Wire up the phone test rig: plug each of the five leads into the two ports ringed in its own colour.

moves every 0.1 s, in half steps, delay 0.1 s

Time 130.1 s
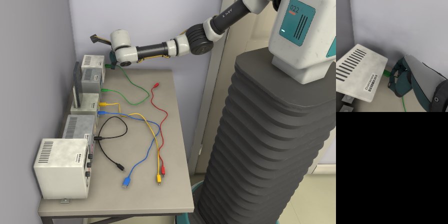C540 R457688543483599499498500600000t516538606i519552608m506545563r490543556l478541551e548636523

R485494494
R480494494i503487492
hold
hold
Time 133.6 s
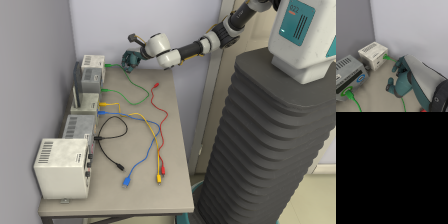C540 R473678524453587482464500593009t518530607i518564608m506543574r490540566l478539559e577638544

B492509529
B488514543
B484517555
B480520565
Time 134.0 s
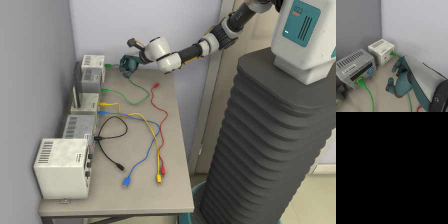C540 R472678512455587478457500590009t518530607i518564608m506543574r490540566l478539559e575638539

B479521571
B478522574
B478522574
B479521570
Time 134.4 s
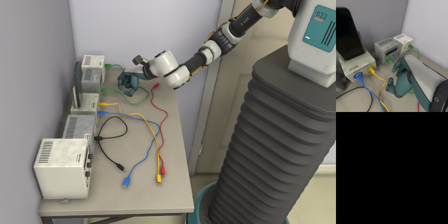C540 R477678478460587470440500580009t518530607i518564608m506543574r490540566l478539559e572638526

B482518562
B485515551
B489512538
B493508524
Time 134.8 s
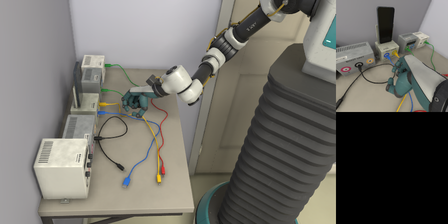C540 R487678450466587463426500567009t518530607i518564608m506543574r490540566l478539559e571638514

B498503510
hold
hold
hold
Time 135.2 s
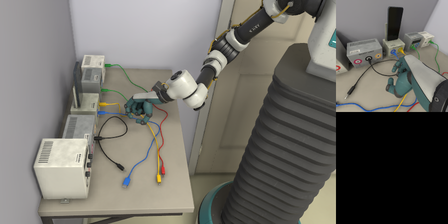C540 R490678443468587462423500564009t518530607i518564608m506543574r490540566l478539559e571638511

hold
hold
hold
hold
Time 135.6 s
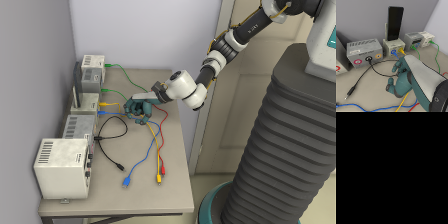C540 R490678443468587462423500564009t518530607i518564608m506543574r490540566l478539559e572638511

hold
R500498496
R502496483496494503500
R503494465492488507500
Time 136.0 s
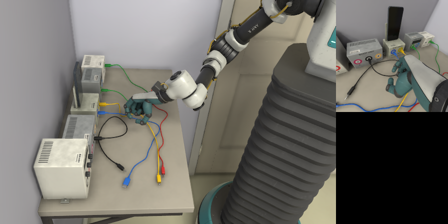C540 R490678443468587462423500564009t518530607i518564608m506543574r490540566l478539559e572638511

R504498438492480507500
R504500416493474505500
R505502403497468501500
R502502403505468498500
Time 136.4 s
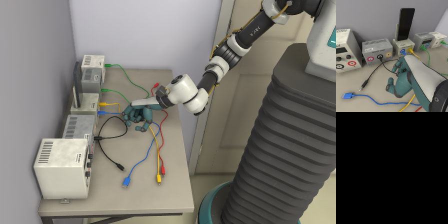C540 R490678431471583453415500553009t518530607i518564608m506543574r490540566l478539559e575642505

R502506412514470494500
R501510426523474492500
R502516442526480489500
R503520452528484490500
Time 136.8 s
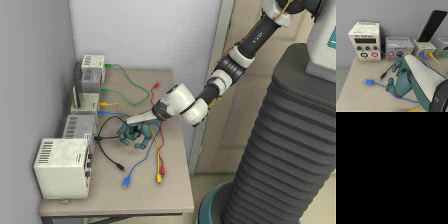C540 R491680413484588456406500534009t518530607i518564608m506543574r490540566l478539559e575647487

R503526461529488493500
R503532465526490494500
R503536474518494496500
R501536485
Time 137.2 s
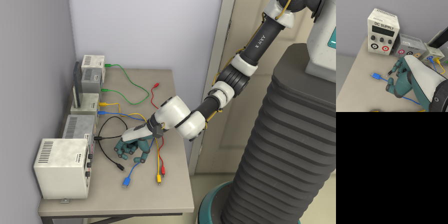C540 R491687404494597475403501524009t518530607i518564608m506543574r490540566l478539559e575646467

R501522494
R501506498500500500500
hold
hold
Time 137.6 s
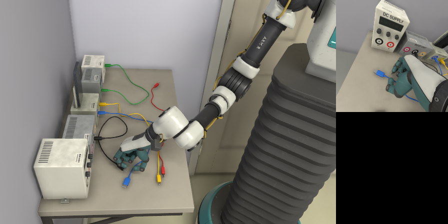C540 R491692403495597477403500523009t518530607i518564608m506543574r490540566l478539559e576646466

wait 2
R504496502
hold
R504496502
hold
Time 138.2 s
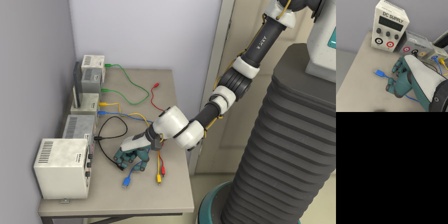C540 R491692403495597477403500523009t518530607i518564608m506543574r490540566l478539559e576646466

hold
R499506493504500500500
R498514487507502499500
R500520484508502498500
R499520486508502498500
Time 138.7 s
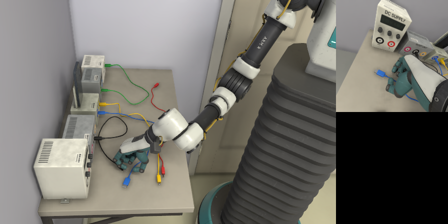C540 R491693402495598479403500524009t518530607i518564608m506543574r490540566l478539559e576646463

R501520489
R501516494
R502512496502500501500
R501506498
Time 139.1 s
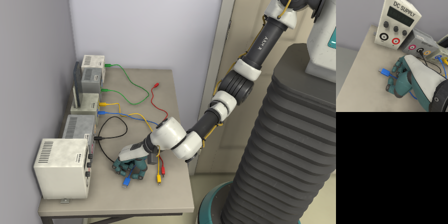C540 R490699400496598483403500525009t518530606i518564608m506543574r490540566l478539559e575644458

hold
hold
Rt500504500i500495500
hold
